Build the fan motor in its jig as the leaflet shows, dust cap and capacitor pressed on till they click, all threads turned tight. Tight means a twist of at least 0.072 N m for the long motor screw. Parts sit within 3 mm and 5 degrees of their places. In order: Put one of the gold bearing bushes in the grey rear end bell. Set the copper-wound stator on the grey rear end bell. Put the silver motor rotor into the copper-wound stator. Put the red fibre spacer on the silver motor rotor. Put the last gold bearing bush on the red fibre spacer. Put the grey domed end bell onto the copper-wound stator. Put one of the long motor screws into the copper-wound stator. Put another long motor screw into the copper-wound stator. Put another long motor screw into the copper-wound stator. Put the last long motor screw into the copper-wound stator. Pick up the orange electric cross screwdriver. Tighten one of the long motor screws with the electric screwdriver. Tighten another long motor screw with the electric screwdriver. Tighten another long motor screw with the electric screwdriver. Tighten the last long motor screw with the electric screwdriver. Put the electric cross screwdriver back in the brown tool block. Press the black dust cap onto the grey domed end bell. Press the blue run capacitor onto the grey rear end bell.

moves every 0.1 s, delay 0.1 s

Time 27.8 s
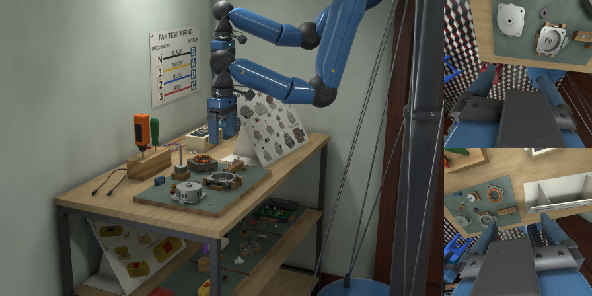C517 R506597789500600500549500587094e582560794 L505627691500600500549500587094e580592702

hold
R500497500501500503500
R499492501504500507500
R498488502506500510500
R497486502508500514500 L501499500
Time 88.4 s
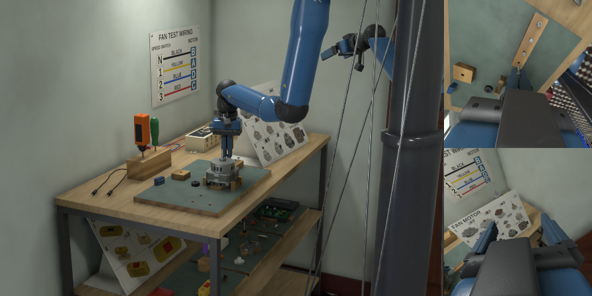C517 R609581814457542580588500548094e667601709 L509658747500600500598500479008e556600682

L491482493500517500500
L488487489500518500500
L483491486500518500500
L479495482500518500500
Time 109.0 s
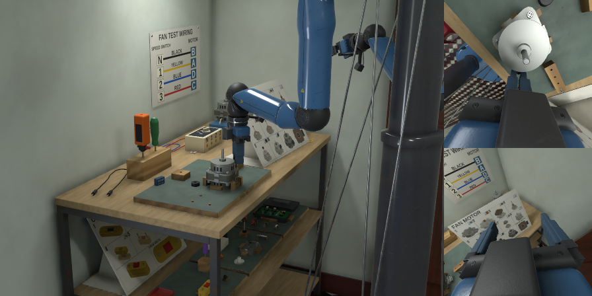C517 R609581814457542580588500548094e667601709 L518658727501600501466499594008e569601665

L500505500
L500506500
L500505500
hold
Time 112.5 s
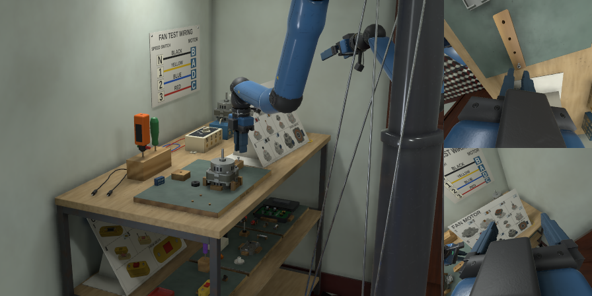C517 R609581814457542580588500548094e667601709 L521661770500600500443500582019e553596698

hold
L499508500
L499514500
L500514499
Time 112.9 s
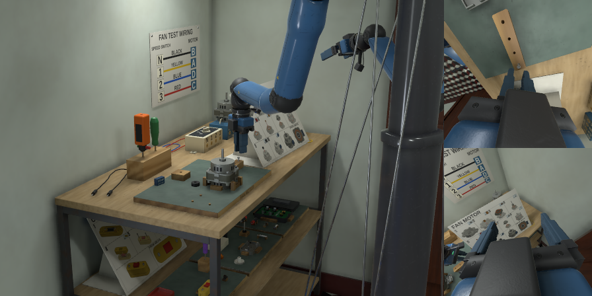C517 R609581814457542580588500548094e667601709 L521663771500600500443500582019e553596698

L500511500
L500506500
hold
hold
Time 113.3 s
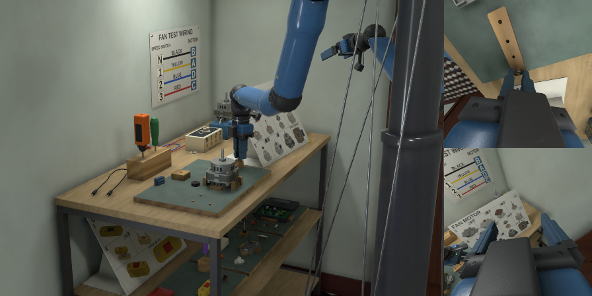C517 R609581814457542580588500548094e667601709 L521668771500600500443500582019e553596699

L500500500500500500481
hold
hold
hold
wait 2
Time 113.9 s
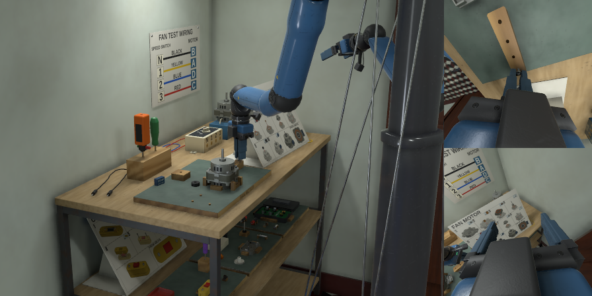C517 R609581814457542580588500548094e667601709 L521668771500600500443500582009e553596699

hold
hold
L500493500
L500485500
L501479499
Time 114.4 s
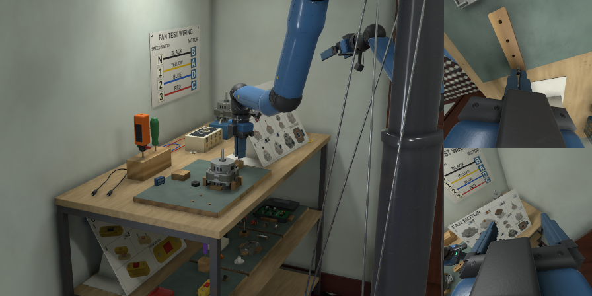C517 R609581814457542580588500548094e667601709 L521666771500600500443500582008e553596698

L501476499500499500500
L499479498500493500500
L498484497499486500500
L496487494499483500500
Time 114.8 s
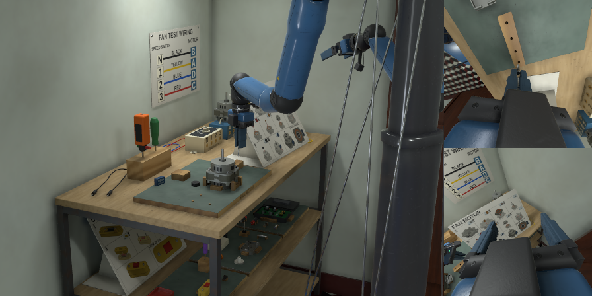C517 R609581814457542580588500548094e667601709 L521656770500600500437500578008e553596697

L494489491500482500500
L492493487500482500500
L490495483500482500500
L488497480500482500500
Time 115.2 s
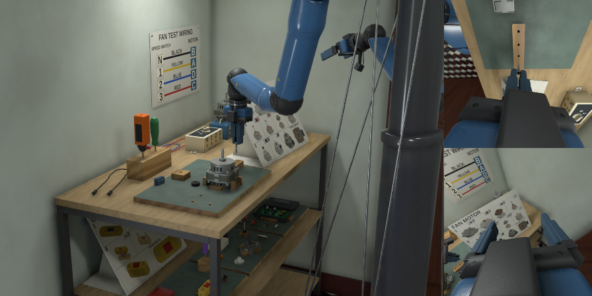C517 R609581814457542580588500548094e667601709 L518652765500600500418500557008e553597694

L487498479500483500500
L488500480499483500500
L488500481499482500500
L488500481500482500500
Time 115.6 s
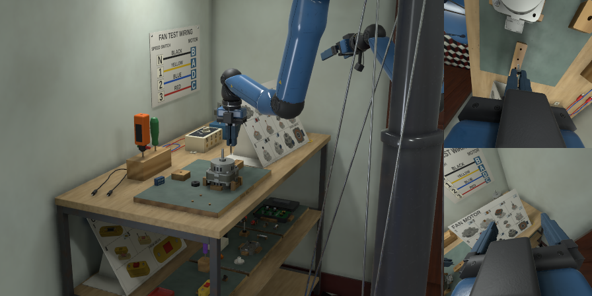C517 R609581814457542580588500548094e667601709 L512652756500600500406500533008e554598689

L489500481500483501500
L489500481500483501500
L488500480500482500500
L488499480500482500500
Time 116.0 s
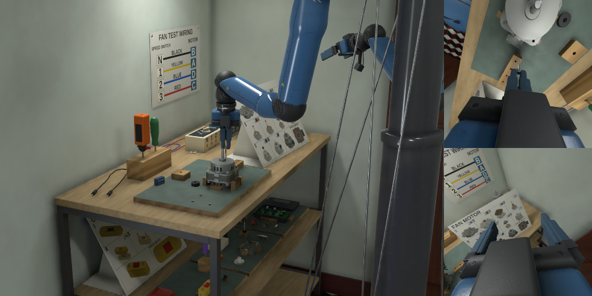C517 R609581814457542580588500548094e667601709 L507652748500600500400500506008e555600684

L489499481499483500500
L489500481499483500500
L489500482500483500500
L491500485500486500500
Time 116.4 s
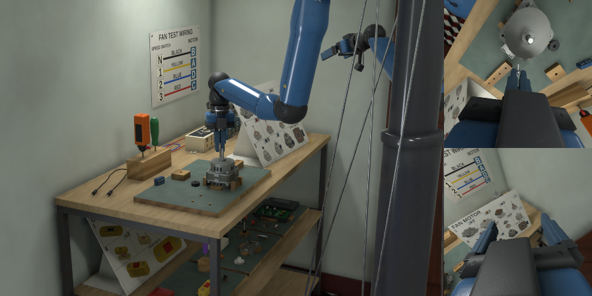C517 R609581814457542580588500548094e667601709 L502652739500600500402500479008e555600681

L494500490500491500500
L497500495500495500500
hold
hold
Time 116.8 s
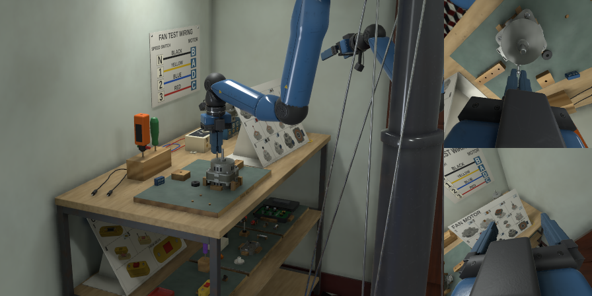C517 R609581814457542580588500548094e667601709 L500652735501600500406501466008e556600679

hold
hold
L500501500
L501503499499500500500
L501505499
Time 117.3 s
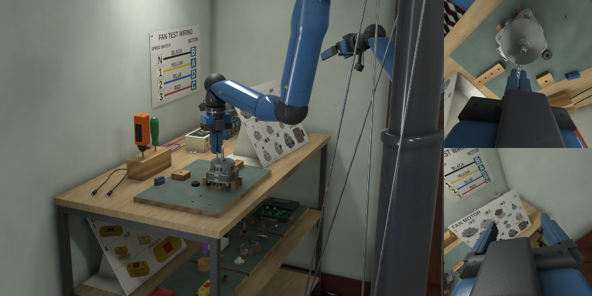C517 R609581814457542580588500548094e667601709 L500652735501600500406500467008e556600679

L501505500
L501505500
L501505500
L500506500
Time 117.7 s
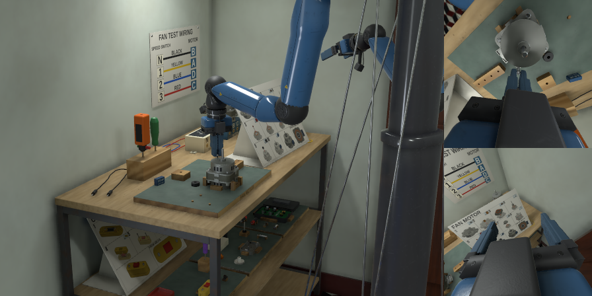C517 R609581814457542580588500548094e667601709 L500655735501600499406500467008e556600679

L500505500
L500505500
L500505500
L500505500
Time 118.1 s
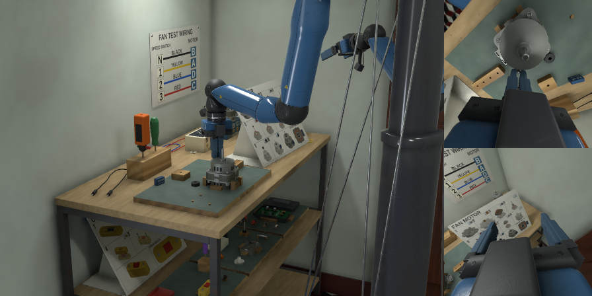C517 R609581814457542580588500548094e667601709 L500657735501600499406500467008e556600679

L500505500
L500505499
L500505500
L500506500
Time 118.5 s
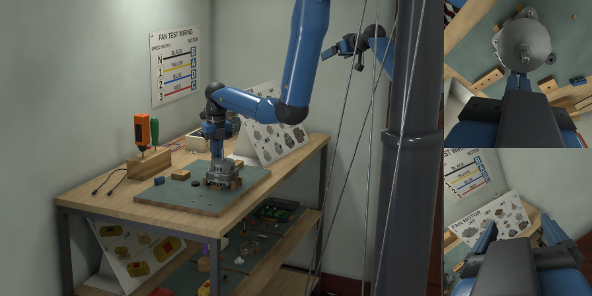C517 R609581814457542580588500548094e667601709 L500660735501600499406500467008e556600679

L500505500
L500504500
hold
hold
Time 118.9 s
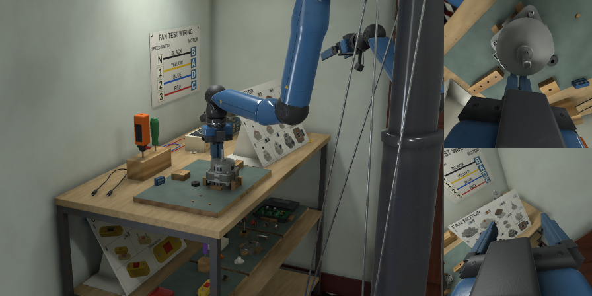C517 R609581814457542580588500548094e667601709 L500662735501600499406500467008e556600679

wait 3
L499499501
hold
L499499501500500500500
hold
hold
L499499501500500500510
L499499501500500500508
hold
hold
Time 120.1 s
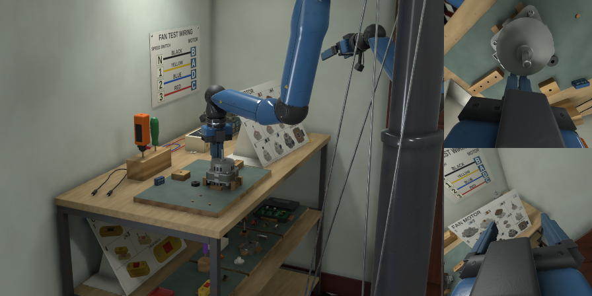C517 R609581814457542580588500548094e667601709 L500662735501600499406500467015e556600679

L500497499
L500491499
L500485499500504500500
L500481500499511501500
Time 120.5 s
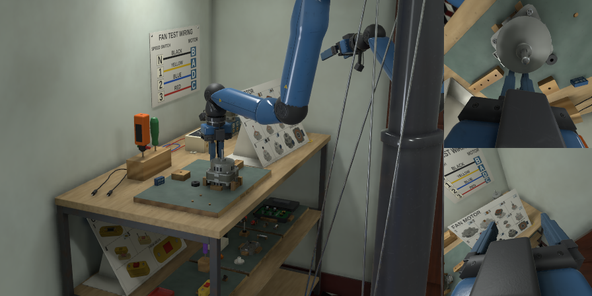C517 R609581814457542580588500548094e667601709 L500660735501600499406500467016e555600679

L499479500498516502540
L496479501498517502540
L494480501498518502540
L491481502498519502540
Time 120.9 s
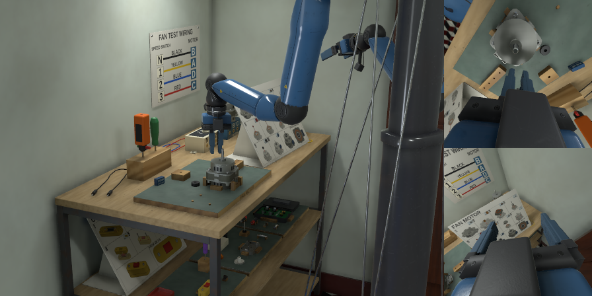C517 R609581814457542580588500548094e667601709 L499651736498600497401498487016e555600680

L489482503498518502540
L487484504498518502536
L485485504498518503500
L483486505498518503500
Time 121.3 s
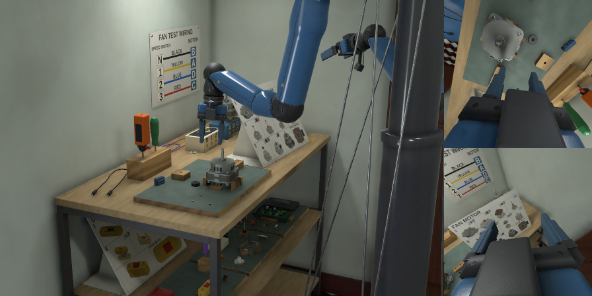C517 R609581814457542580588500548094e667601709 L494643737493600495401494516056e552599683

L482487506497518502500
L481488506497518502500
L480488506498518502500
L480487506499518503500
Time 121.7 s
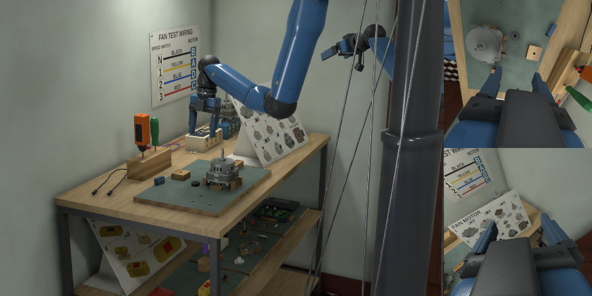C517 R609581814457542580588500548094e667601709 L486637739488599494410492543066e548598687

L480487507499519503500
L481488507498519502500
L481488506498518502500
L481488506498518503500
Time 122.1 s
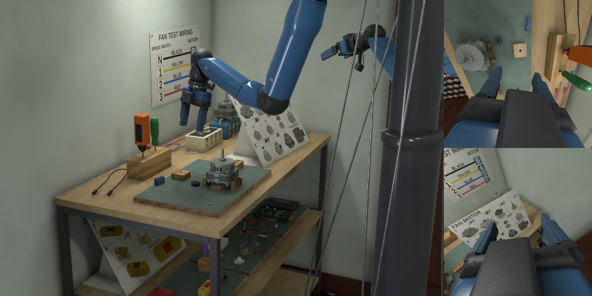C517 R609581814457542580588500548094e667601709 L477632742483598496427490568066e542596691

L480488507498518503500
L480488507498518502500
L480488507498518502500
L481490507498518503500
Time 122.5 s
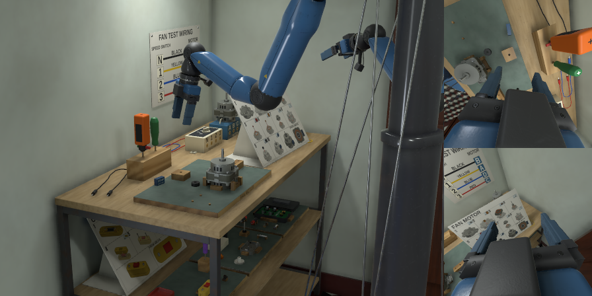C517 R609581814457542580588500548094e667601709 L468626745479598498449491586066e537593695

L480491507498518503500
L479492507498518502500
L479494507498518502500
L479496508499518502500
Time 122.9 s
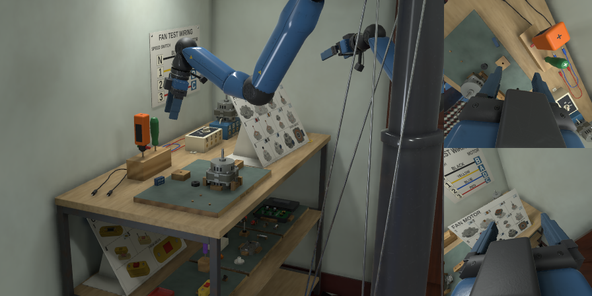C517 R609581814457542580588500548094e667601709 L459622749475597501475492597066e532590698

L478497508499518502500
L478498507498518503500
L479498508498518503500
L478499508498518503500
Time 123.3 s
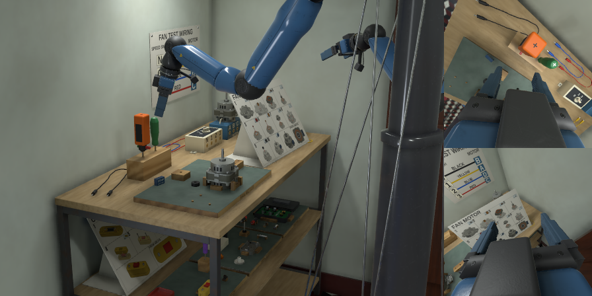C517 R609581814457542580588500548094e667601709 L450621752473596506504495600066e526586701

L478500508498518503500
L479499508499518502500
L481499507499516502500
L485499505499513502500
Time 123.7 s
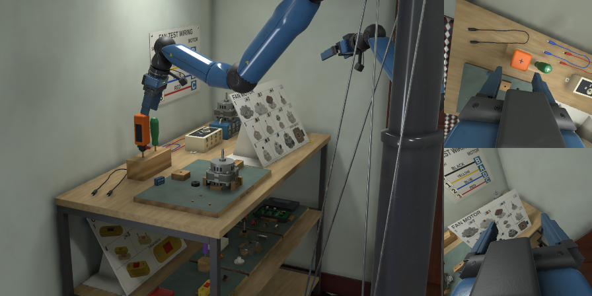C517 R609581814457542580588500548094e667601709 L440621756472595511532498595066e519581703

L491499503499508501500
L496499501500503501500
hold
L501500500500500500500
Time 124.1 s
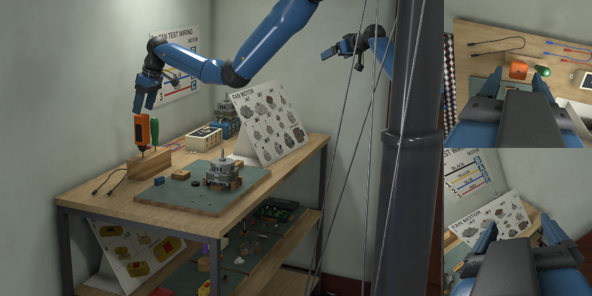C517 R609581814457542580588500548094e667601709 L435621758472595514544500590066e516578704

hold
hold
hold
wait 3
L501500499
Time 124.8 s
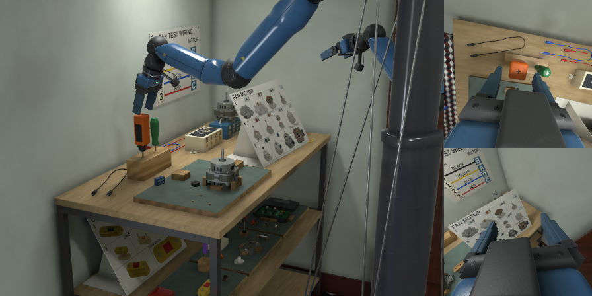C517 R609581814457542580588500548094e667601709 L435621758472595514544500590066e516578704

hold
hold
hold
L496508503500499500500
L493517505
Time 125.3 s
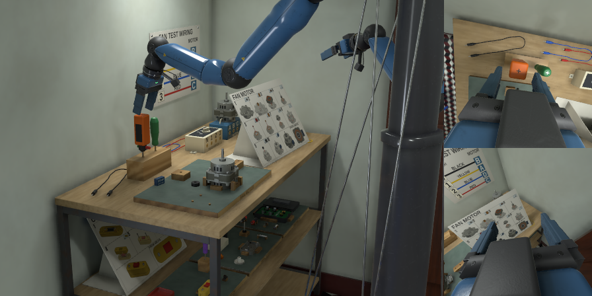C517 R609581814457542580588500548094e667601709 L435621757472595514544500590066e516578704

L494526504
L496531502
L498532501
L499529501
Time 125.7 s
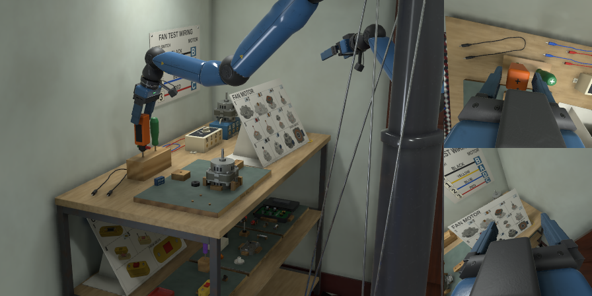C517 R609581814457542580588500548094e667601709 L433632759472595513543500590066e515576705

L500522500
L500514500
L500507500
hold
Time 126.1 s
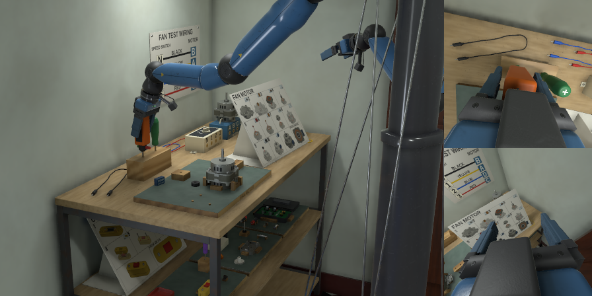C517 R609581814457542580588500548094e667601709 L432642759472595513543500590066e514575706

hold
L500499500500500500460
L500499500500500500460
L500499500500500500460
hold
